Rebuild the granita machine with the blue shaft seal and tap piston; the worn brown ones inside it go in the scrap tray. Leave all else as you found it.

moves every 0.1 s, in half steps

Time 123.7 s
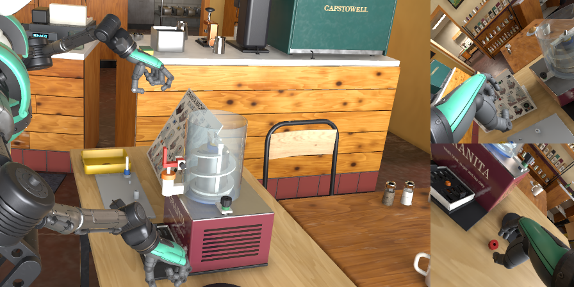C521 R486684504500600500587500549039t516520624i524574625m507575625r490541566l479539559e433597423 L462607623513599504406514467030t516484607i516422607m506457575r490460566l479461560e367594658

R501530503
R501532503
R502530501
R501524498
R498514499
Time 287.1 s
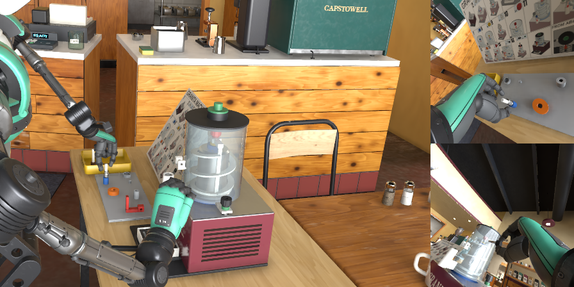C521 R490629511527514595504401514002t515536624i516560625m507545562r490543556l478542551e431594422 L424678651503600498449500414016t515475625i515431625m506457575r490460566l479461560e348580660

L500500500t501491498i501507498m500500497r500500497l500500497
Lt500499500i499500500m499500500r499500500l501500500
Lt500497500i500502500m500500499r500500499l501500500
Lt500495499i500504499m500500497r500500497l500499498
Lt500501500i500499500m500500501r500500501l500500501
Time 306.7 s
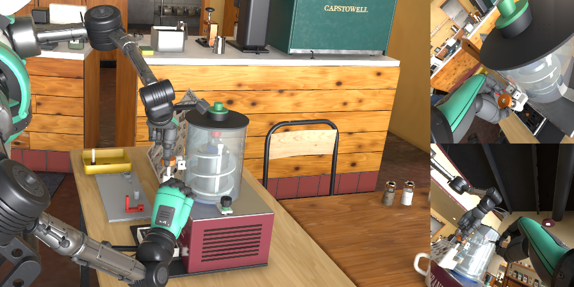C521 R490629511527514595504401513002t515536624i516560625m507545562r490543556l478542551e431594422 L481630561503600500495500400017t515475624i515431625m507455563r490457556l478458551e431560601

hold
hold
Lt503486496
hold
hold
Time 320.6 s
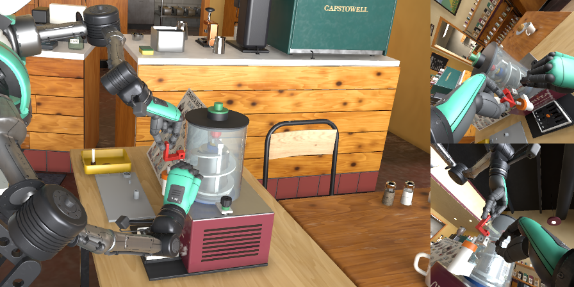C521 R493634546526513596504401513002t515535624i516560625m507545562r490543556l478542551e441612439 L480620558504597524409513461000t517464624i516446626m506455563r490457556l478458551e427561616

L498506503492500497500
R500500504503500499500 L496508510486500496500
L494510513480500494500
R498500503 L496512514481500493500
R500498504 L499514513486500496500
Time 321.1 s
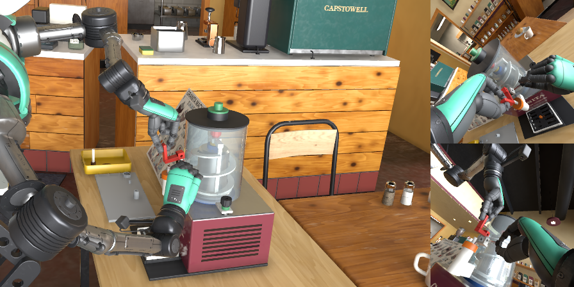C521 R493634546526512596504401511002t515535624i516560625m507545562r490543556l478542551e441613440 L478622559507599513409512460000t517466625i517448625m506455563r490457556l478458551e424564623

L502514511492500497500t501485495i502510496
L505514508
Lt500483494i501507497
hold
hold
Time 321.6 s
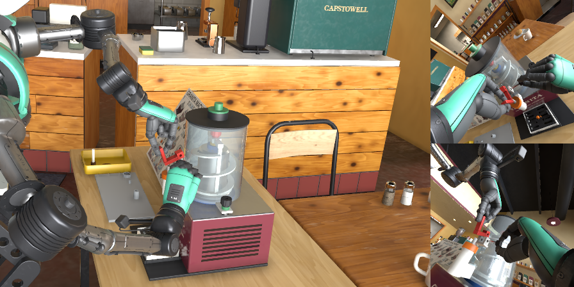C521 R493634547526512596504401511002t515535624i516560625m507545562r490543556l478542551e441613440 L478624560509599508409512460001t517469625i517451624m506455563r490457556l478458551e423566625

Li501505498
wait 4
R503502502
hold
R503502502
hold
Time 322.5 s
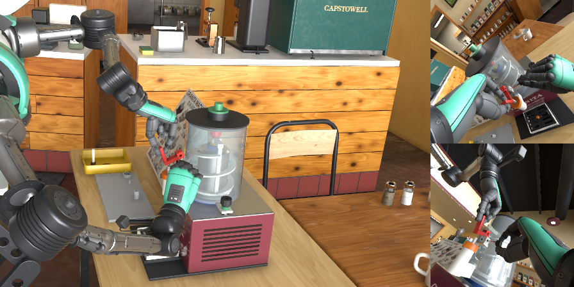C521 R493634547526512596504401511002t515535624i516560625m507545562r490543556l478542551e441613440 L478624560509599508409512460001t517469625i517451624m506455563r490457556l478458551e423566625

hold
L506496506t500481494i501504499
L506488506
L506482506
L504480505t501482494i501508497e497484501
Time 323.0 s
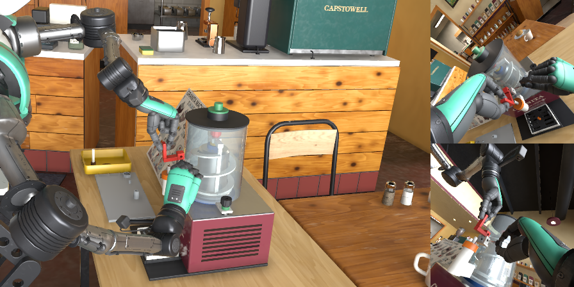C521 R493634547526512596504401511002t515535624i516560625m507545562r490543556l478542551e441613440 L478621560510599508409512460000t516465624i517447626m506455563r490457556l478458551e422565626

L502478501i501510495
L498480499t501486495i501513495
L498486499
hold
hold
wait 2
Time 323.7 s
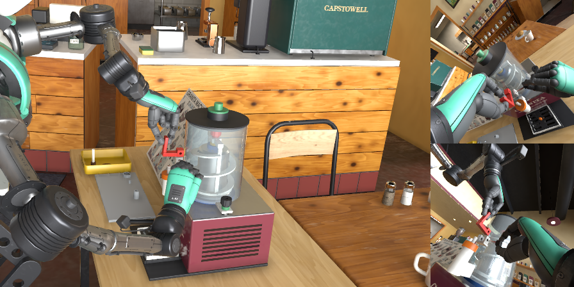C521 R494634547526512596504401511002t515535624i516560625m507545562r490543556l478542551e441613440 L478618560509599508409512460000t515463623i516445626m506455563r490457556l478458551e422562626

hold
hold
L499500497504500500500
L500502496509500501500
L504504490513500501500
L503506488519500500500
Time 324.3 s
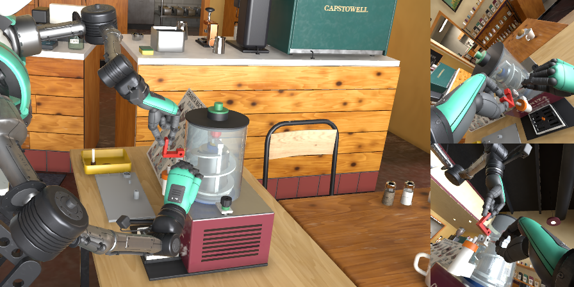C521 R493634547526512596504401512002t515535624i516560625m507545562r490543556l478542551e441613440 L479618559509598516409514461000t515463623i516445626m506455563r490457556l478458551e424562623

R500500500500498500500 L502506489517500499500
L500504493513500499500
L500506496507500500500t502488496i502514494
L500508500
R500498500 L500506500
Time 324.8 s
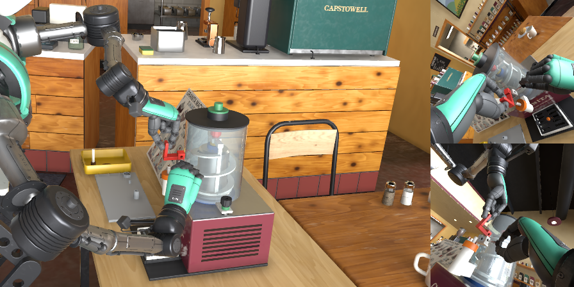C521 R493634547525512596504401512002t515535624i516560625m507545562r490543556l478542551e441613440 L479620558509597524409517462000t515463624i516446626m506455563r490457556l478458551e427561617

hold
hold
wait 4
L500500500496500502500
L499500502493500503500
L498502503493500500500
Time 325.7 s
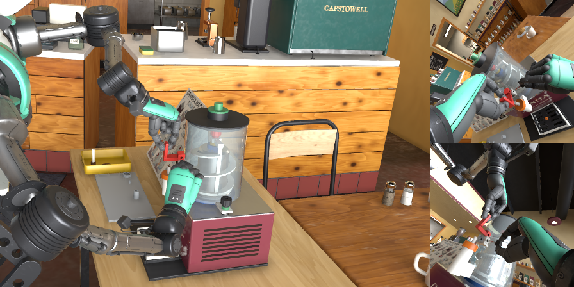C521 R494634547525512596504401512002t515535624i516560625m507545562r490543556l478542551e441613440 L479620558508597522409516462000t515463624i516446626m506455563r490457556l478458551e426562618

L498504503491500499500
L498504506489500498500
L498504506489500495500
L497506508487500494500
L496508507486500496500e487504525
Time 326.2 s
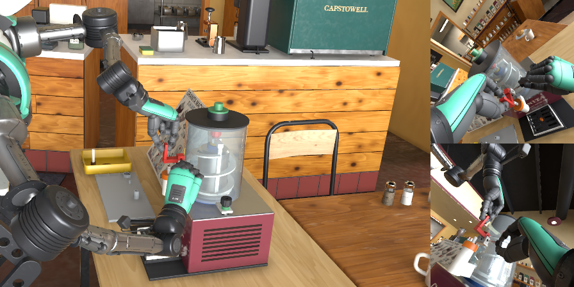C521 R494634547525512596504401512002t515535624i516560625m507545562r490543556l478542551e441613440 L479622559511599512409515460000t515463624i516446626m506455563r490457556l478458551e424564623

L497508505486498496500
L498508506488500497500
L498510503
L499508502497500498500
hold
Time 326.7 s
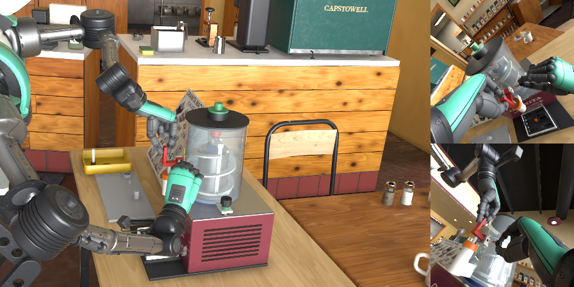C521 R494634547525512596504401512002t515535624i516560625m507545562r490543556l478542551e441613440 L478624560513599503410514459000t515463624i516446626m506455563r490457556l478458551e422566627

hold
hold
hold
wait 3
R499500502500502500500
R498500503 L502500501
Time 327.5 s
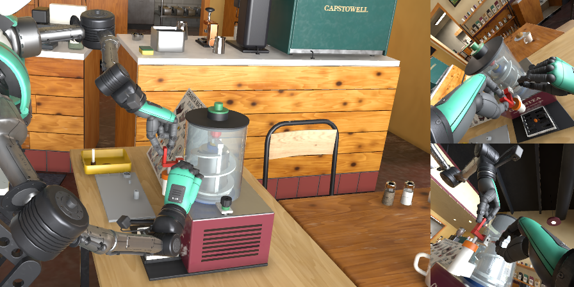C521 R493634547526512596504401512002t515535624i516560625m507545562r490543556l478542551e441613440 L478625560514599503410514459000t515463624i516446626m506455563r490457556l478458551e422566628

R496500507502502501500
R496500507 L502500501t502491497i502511496
R497500508 Lt501497499i501504499
R497500508 Lt500501500i500499500
R497500508 Lt500501500i500499500
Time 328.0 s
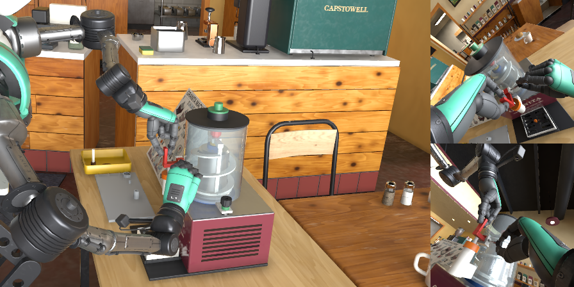C521 R493634548527511596504401511002t515535624i516560625m507545562r490543556l478542551e441614441 L479625560513599503410514459000t515465624i516444626m506455563r490457556l478458551e422566628

R496500507 Lt500501500i500498500
Lt500502500i499498500
Lt500506500i499493500m500500502r500501501l500501501
Lt500506500i499492499r500503503
Lt500504500m500501507r500502506l501502505
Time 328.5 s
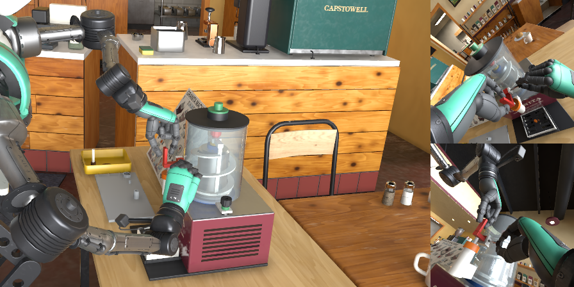C521 R493634548527511596504401511002t514535624i516560625m507545562r490543556l478542551e441614441 L479625560514599503410514459009t515471624i515437625m507455564r490459558l478459552e422566628

Lt500501500m500501504r500500505l501501504
Rt503512496 Lm500501507r500500503l501502504
Lm500500505r500500502l501501503
Lm500500505r500500502
Lr500500502l500500502
Lr500500502
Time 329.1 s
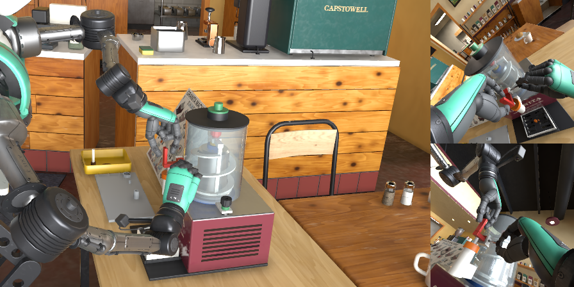C521 R493634548527511596504401511002t515535624i516560625m507545562r490543556l478542551e441614441 L479625560513599503410514459010t515471624i515435625m507457574r490460564l479461558e422566628

L498498503r500500502l500500501
Ll500500501
hold
hold
R498500503
R500500500
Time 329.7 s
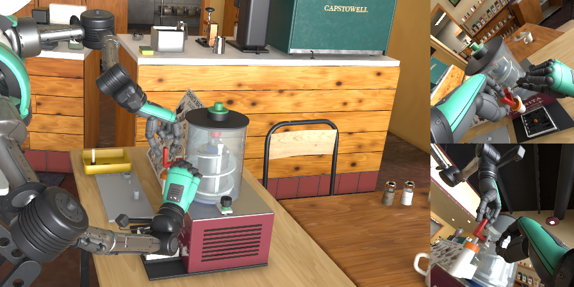C521 R493634548527511596504401511002t515535624i516560625m507545562r490543556l478542551e441614441 L479625560514599503410514459010t515471624i515435625m507457574r490460566l478461559e421566628

R501500498
R502500497
R500500496
hold
hold
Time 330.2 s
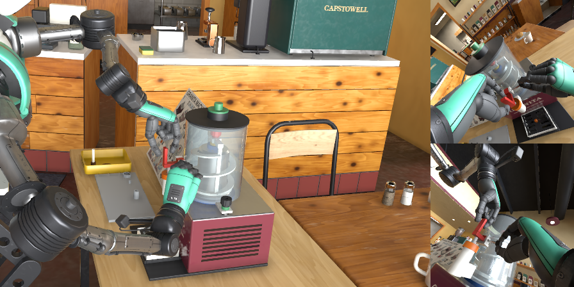C521 R493634548526512596504401511002t516535624i516560625m507545562r490543556l478542551e441613440 L478625560514599503410514459010t515471624i515435625m507457574r490460566l478461559e421566628

R500500500
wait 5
R498498499
R497498498
hold
hold
hold
R499498502
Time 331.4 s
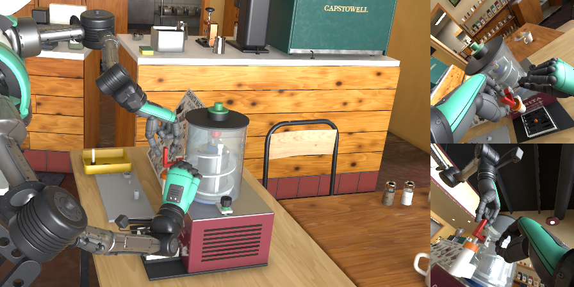C521 R493634547526512596504401511002t516535624i516560625m507545562r490543556l478542551e441613440 L478625560514599503410514459010t515471624i515435625m507457574r490460566l478461559e421566628

R496498502502502501500
R495498504
R497500505502502501500
R497498508
R497498508
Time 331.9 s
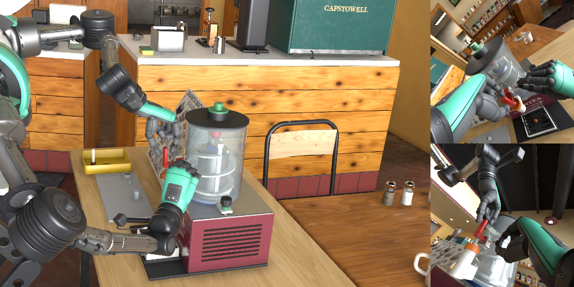C521 R492634548528511595505401510002t516535624i516560625m507545562r490543556l478542551e440614440 L478625560514599503410514459010t515471624i515435625m507457574r490460566l478461559e421566628

hold
hold
R498500499
hold
hold
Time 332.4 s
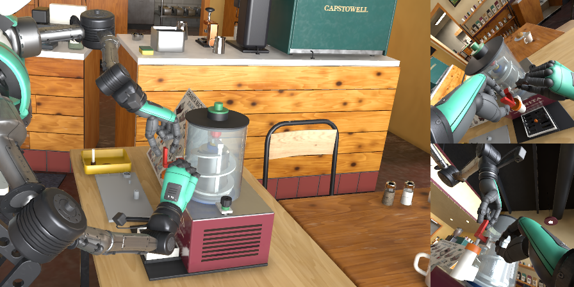C521 R492634549528511595505401510002t516535624i516560625m507545562r490543556l478542551e440614441 L478625560514599503410514459010t515471624i515435625m507457574r490460566l478461559e421566628

hold
hold
R498500506500498500500
R498500511
R496500514502498501500
R495500516
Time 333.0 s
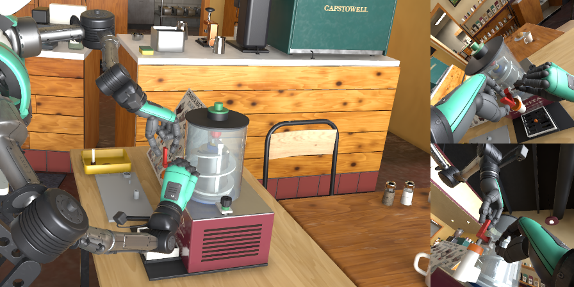C521 R491634551526510596506401509002t516535624i516560625m507545562r490543556l478542551e441615442 L478625560514599503410514459010t515471624i515435625m507457574r490460566l478461559e421566628

R494500517
R494500517
R493498515
R495498511
R496500507
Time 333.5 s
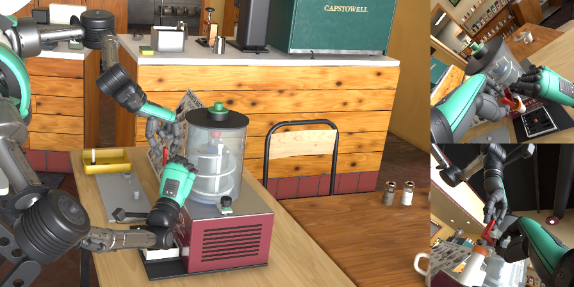C521 R490634555527510596506401509002t515535624i516560625m507545562r490543556l478542551e441617444 L479625560514599503410514459010t515471624i515435625m507457574r490460566l478461559e421566628

hold
hold
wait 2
Rt501506498i501493498 L499488502
Rt501500500i500499500 L499474502t500505500i500496500
R499500502t500499500i500501500 L497464505t500510500i500490500
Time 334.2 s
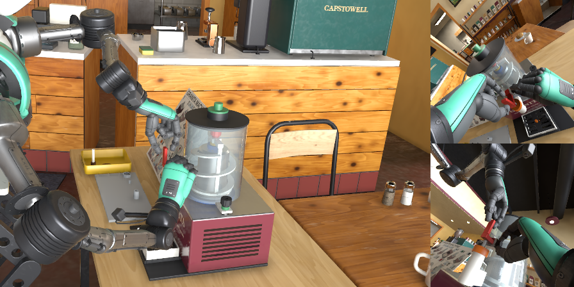C521 R490634555527510596506401509003t515535624i515561625m507545562r490543556l478542551e441617444 L478622560513599503410514459011t515472624i515434625m507457574r490460566l478461559e421565628

Rt500498500i500501500 L491460513t501515500i500485500
Rt500498500i500502500 L473464535t501515500i500485500e472478532
R500498500t500497500i500502500 L456470555t500510500e452480553
Rt500494500i500506499m500499504r500498504l500499503 L442472572e434488570
R499498497t500494501m500500505 L437470581e419492574
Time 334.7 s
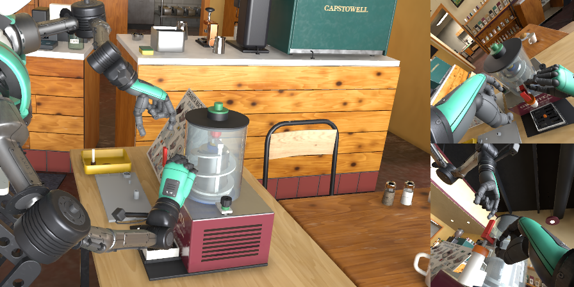C521 R490634555526510596506401509009t515531624i515565625m507545563r490543557l478541551e441616444 L470613571514599503410514459038t515490624i515416625m507457574r490459566l478461559e411561639

R499500490t500495500i499504500m500499507r500498507l501498506 L438470579e413496570
R501500479t500497500m500500506r500500504 L444474569e416500558
R501498472i500500501r500500504l500500503 L459480550e434496536
R500498467t500496500i500502500r500500502l500500502 L475490529
R501496458t500491500i500508500m499500502r500500502l500500502 L490496512
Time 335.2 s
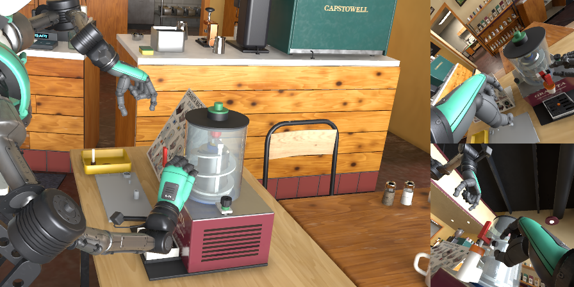C521 R490634550526510596506401509016t515525624i515569625m507544571r490541563l478540557e440615440 L457607586514599503410514459039t515490624i515416625m507457574r490459566l478461559e392560652

R504492446t500486500i500513500r500500502
R504492427t500487500i500513500
R504490405m500500501r500499501e484452454 L500500500
R504488393m500499502
R505486392
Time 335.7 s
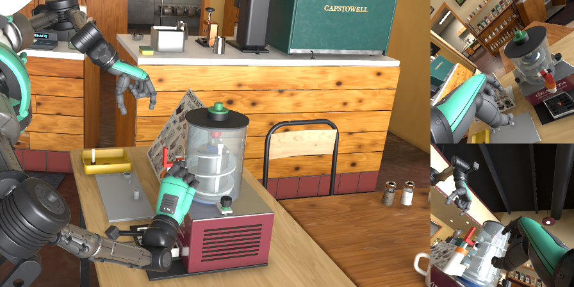C521 R491631528527510596506401509039t515510624i515584625m506544573r490540566l478540559e436604429 L457607587514599503410514459039t515490624i515416625m507457574r490459566l478461559e391560653

R504490396
R504490408
R502494433
R502496459
R502498482
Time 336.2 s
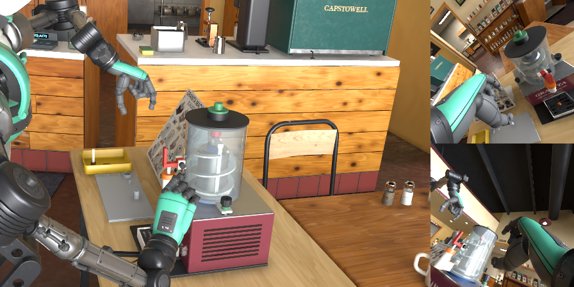C521 R492629507526510596505401509039t515509624i515584625m506543575r490540566l478540559e431595422 L457607587514599503410514459039t515490624i515416625m507457574r490459566l478461559e391560653

hold
hold
hold
hold
hold
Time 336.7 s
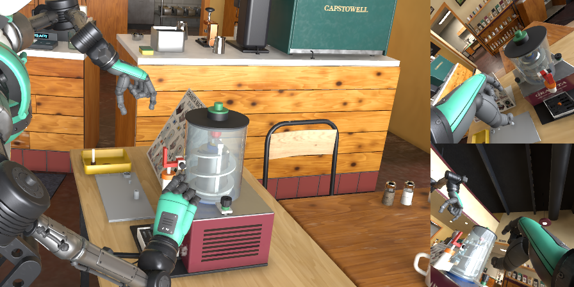C521 R492629506526510596505401509039t515509624i515584625m506543575r490540566l478540559e431595422 L457607587514599503410514459039t515490624i515416625m507457574r490459566l478461559e391560653

hold
hold
hold
hold
hold
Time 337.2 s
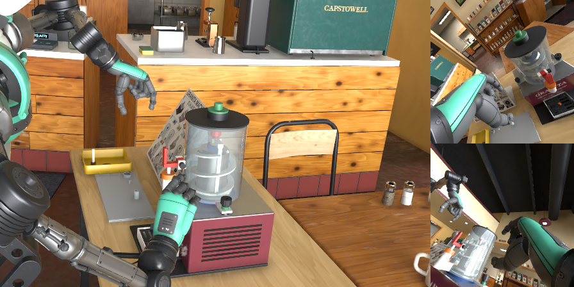C521 R492629506526510596505401509039t515509624i515584625m506543575r490540566l478540559e431595422 L457607587514599503410514459039t515490624i515416625m507457574r490459566l478461559e391560653

done
